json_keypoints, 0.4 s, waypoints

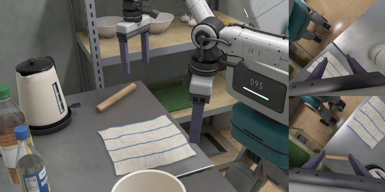R 348 -380 147, 0 0 -100, 93 36 0, 99. L 427 57 142, 3 -10 -99, 70 71 -5, 79. Base. Camera 913 643 651, -44 -76 -48, -85 52 -5
{"right": {"points": [348.3, -380.2, 267.0, 292.6, -401.1, 147.0, 403.8, -358.6, 146.9]}, "left": {"points": [422.9, 69.0, 261.8, 461.6, 92.3, 140.1, 391.9, 22.2, 144.8]}, "base": [0.0, 0.0, 0.000]}

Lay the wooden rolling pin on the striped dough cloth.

{"right": {"points": [357.9, -395.1, 255.3, 301.3, -397.4, 135.4, 414.3, -391.6, 135.3]}, "left": {"points": [421.2, 71.7, 254.0, 460.9, 81.0, 132.8, 387.4, 32.7, 137.1]}}
